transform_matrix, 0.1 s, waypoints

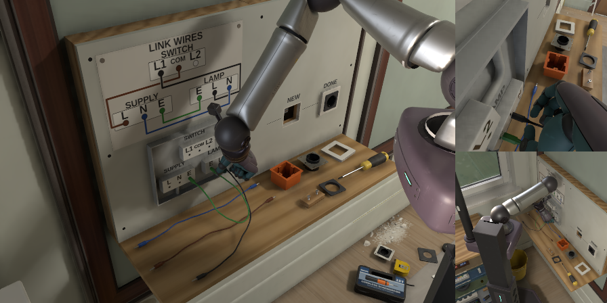R 504 -202 117, 48 -15 -87, -68 -69 -26, 4, tips 18 33 106, 18 61 108, 6 43 74, -10 40 66, -21 39 59. Base. Camera 381 665 802, 11 -81 -57, -99 -14 0
matrix: 0.558 -0.679 0.476 0.504 -0.712 -0.687 -0.145 -0.202 0.426 -0.258 -0.867 0.117; gripper: 0.004; thumb: 0.018 0.033 0.106; index: 0.018 0.061 0.108; middle: 0.006 0.043 0.074; ring: -0.010 0.040 0.066; little: -0.021 0.039 0.059
base: 0.000 0.000 0.000

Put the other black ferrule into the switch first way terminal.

matrix: 0.561 -0.678 0.474 0.504 -0.710 -0.689 -0.146 -0.202 0.425 -0.255 -0.868 0.117; thumb: 0.017 0.032 0.106; ring: -0.010 0.040 0.065
base: 0.000 0.000 -0.001
